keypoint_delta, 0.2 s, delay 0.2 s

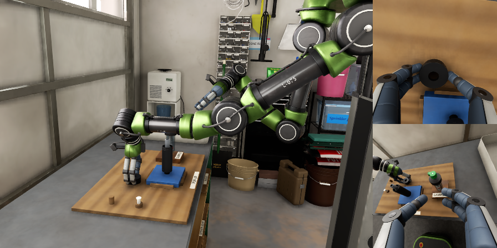R 65 242 1237, -73 68 -10, 4 19 98, 27, tips 0 -23 145, 12 21 146, -12 21 146. L -179 464 981, -1 100 0, 16 0 99, 46, tips 0 31 145, 12 -32 146, -12 -32 146. Base. Camera 1295, 1 25 97, 100 -3 0

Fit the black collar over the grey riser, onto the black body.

R500500500500499496500501504t500500500i500500500m500500500 L500474500498500486502500515t500485497i500514497m500513497 B500500500
